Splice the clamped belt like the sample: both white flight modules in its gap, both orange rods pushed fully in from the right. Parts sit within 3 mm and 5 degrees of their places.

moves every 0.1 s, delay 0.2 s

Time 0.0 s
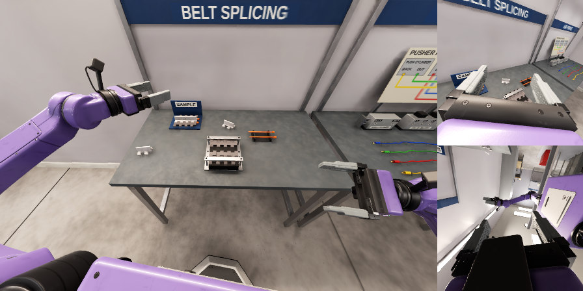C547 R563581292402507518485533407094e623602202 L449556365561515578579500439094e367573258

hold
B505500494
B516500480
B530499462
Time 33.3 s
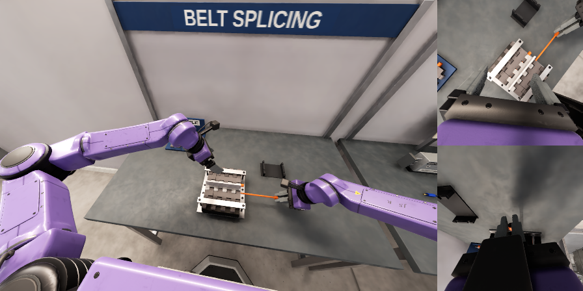C547 R559649313466590526487523404012e629562244 L496614334544588518537500407092e391571299

R458499505
R457500506
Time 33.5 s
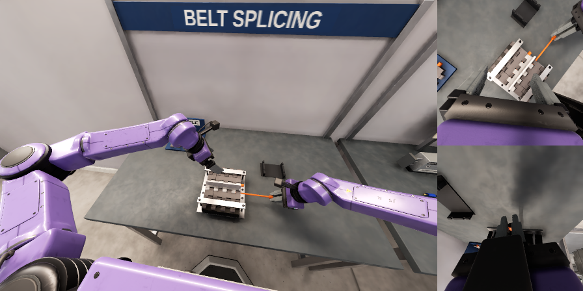C547 R554649313466590526487523404012e627560249 L496614334544588518537500407092e391571299

R457500505
R457500506
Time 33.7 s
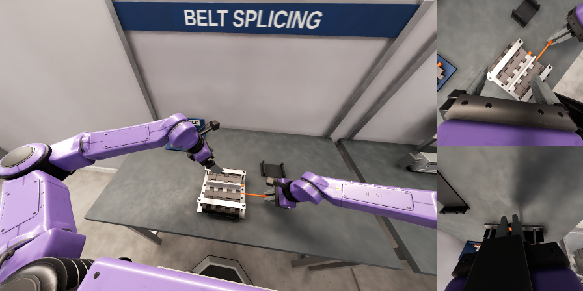C547 R547649314466590526487523404012e624558256 L496614334544588518537500407092e391571299

R458499505
R464499504
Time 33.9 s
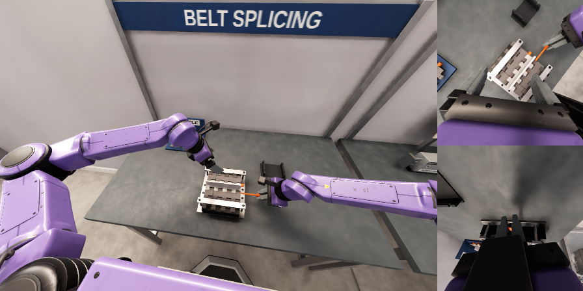C547 R540649315466590526487523404012e620557262 L496614334544588518537500407092e391571299

R471499504
R479500502
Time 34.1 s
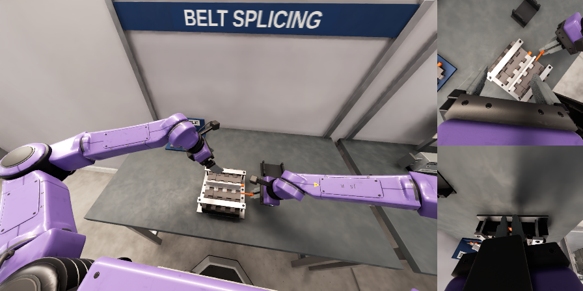C547 R534649316466590526487523404012e616557268 L496614334544588518537500407092e391571299

R486500502
hold
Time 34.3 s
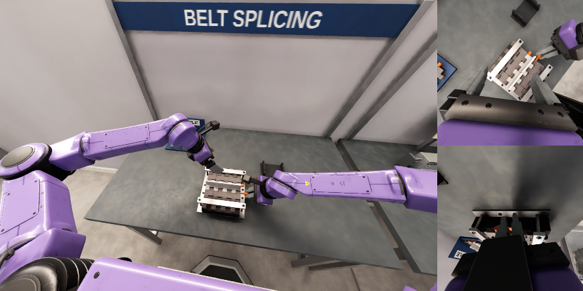C547 R529649316466590526487523404012e613557272 L496614334544588518537500407092e392571299

hold
hold
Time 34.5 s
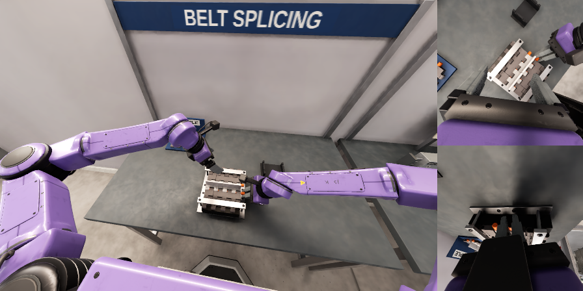C547 R526649317466590526487523404012e611557274 L496614334545588518537500407092e392571299

hold
hold
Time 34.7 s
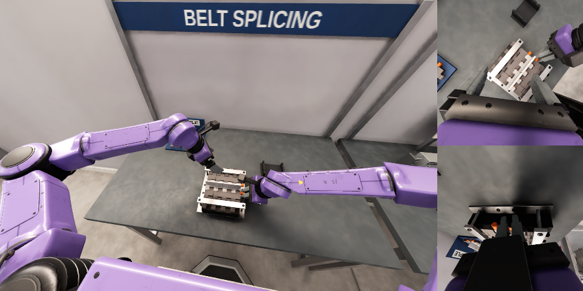C547 R525649317466590526487523404012e610557274 L495614334544588518537500407092e391571299

R499499500501500500514
hold
hold
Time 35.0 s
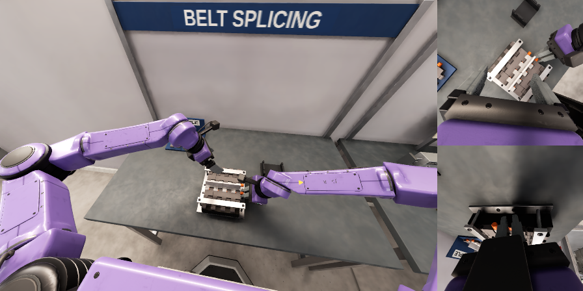C547 R525649317466590526487523404012e610557274 L495614334544588518537500407092e391571299

R500500500
R502498499
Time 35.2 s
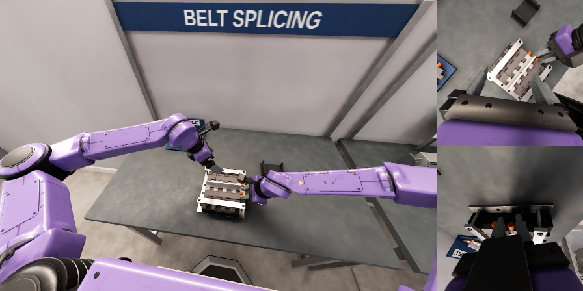C547 R525649317466590527487524404026e610557274 L496614334545588518537500407092e391571299

R506493497
R513484494
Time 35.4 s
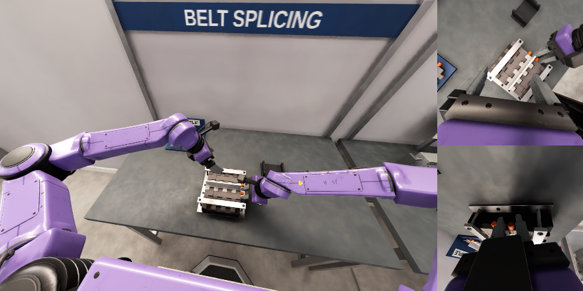C547 R525649317466590527487524404026e611557274 L496614334545588518537500407092e392571299

R523472489500500500503
R531461484500500500516
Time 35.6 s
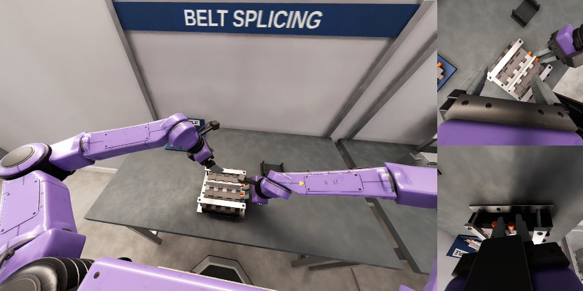C547 R526649317466590527487524404026e611557274 L496614334545588517537500407092e391571299

R537453478
R537451475499499500510
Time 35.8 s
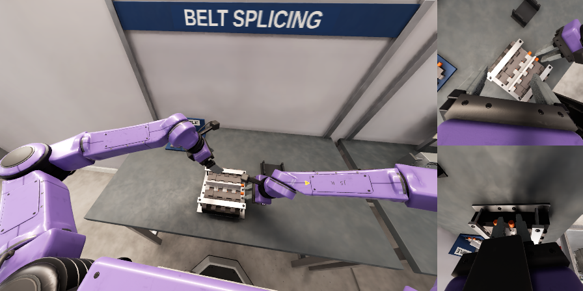C547 R529645315466590527486524404029e614555269 L496614334545588517537499407092e392571298

R534453475
R527460478499499500504
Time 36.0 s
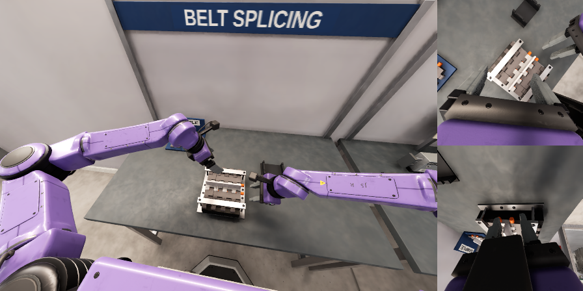C547 R534638313466590528486524404042e619552261 L496614334545588517537499407092e391571298

R520470483
R513481489
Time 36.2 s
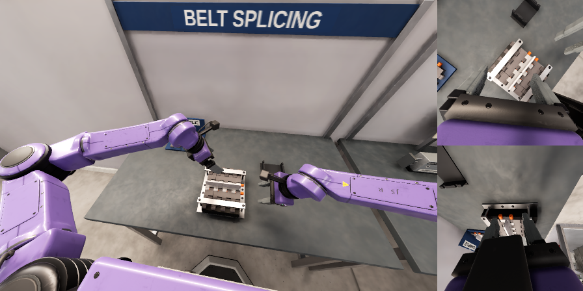C547 R540630309466590527486524404052e624552250 L496614334545588517537500407092e391571299

R508489493
R504494496
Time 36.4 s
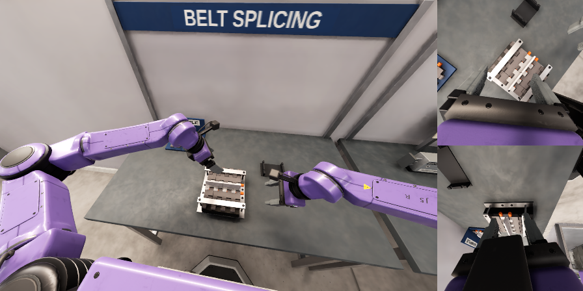C547 R544625306466590527487524404055e628554242 L496614335545588518537500407092e391571299

hold
hold
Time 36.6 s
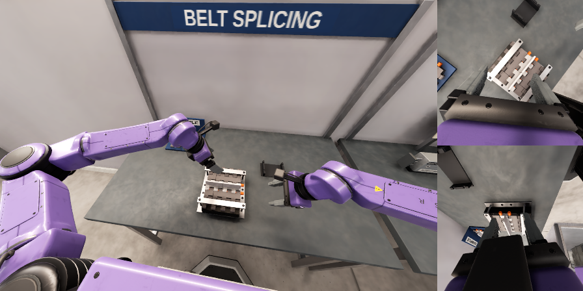C547 R546623305466590527487524404055e629555239 L496614334545588517537500407092e391571299

hold
hold
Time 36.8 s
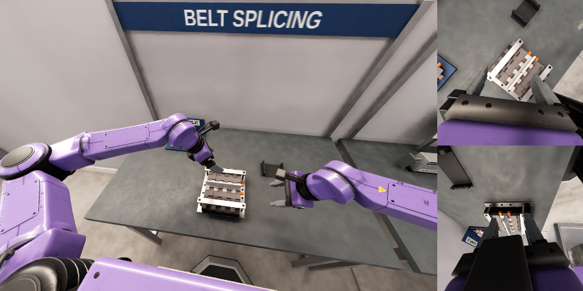C547 R546622304466590527487524404055e629555238 L496614334545588517537500407092e391571299

hold
hold
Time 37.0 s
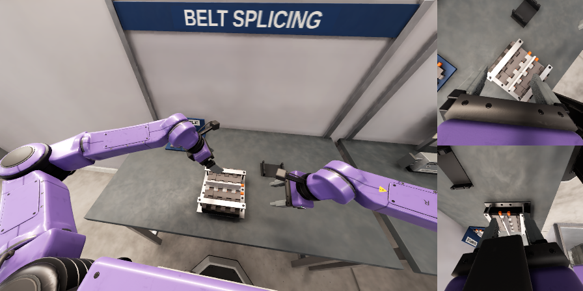C547 R546622304466590527487523404055e629555238 L496614334545588518537500407092e391571299

hold
hold
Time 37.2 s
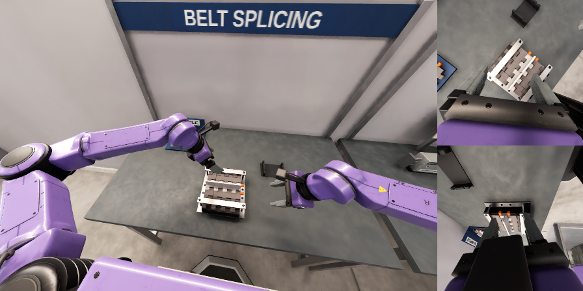C547 R546622304466590526487523404055e629555238 L496614334545588518537500407092e391571299

hold
hold
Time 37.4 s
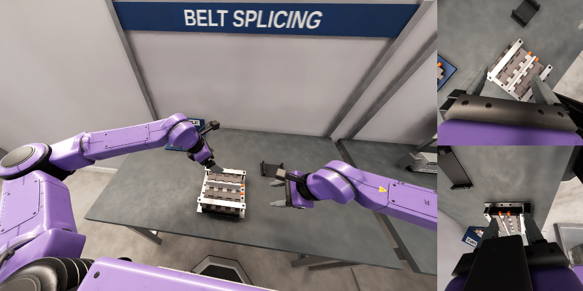C547 R546622304466590526487523404055e629555238 L496614334545588518537500407092e391571299

hold
hold
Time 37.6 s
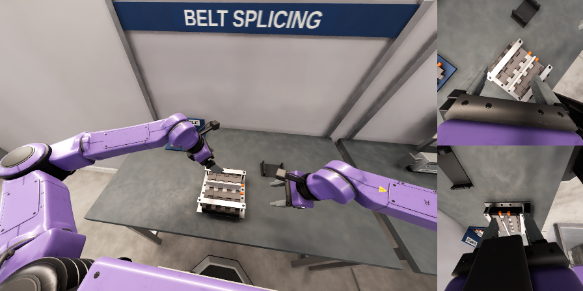C547 R546622304466590526487523404055e629555238 L496614334545588518537500407092e391571299

done
